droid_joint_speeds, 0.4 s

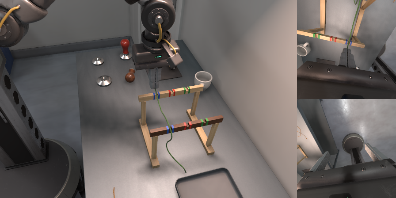R joints 158 -16 -135 74 -23 78 -156, 451 71 1219, 0 0 -100, 0 -100 0, 110. L joints 16 127 -28 112 -68 30 103, 270 628 1015, 0 0 -100, 0 -100 0, 1. Torso joints 649. Camera 725 486 1439, -67 19 -71, 25 97 1

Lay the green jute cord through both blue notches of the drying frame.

[0.00, 0.00, 0.00, 0.00, 0.00, 0.00, 0.00, 0.00, 0.28, -0.10, -0.42, 0.20, 0.11, -0.26, 0.02, 1.00, 0.000]
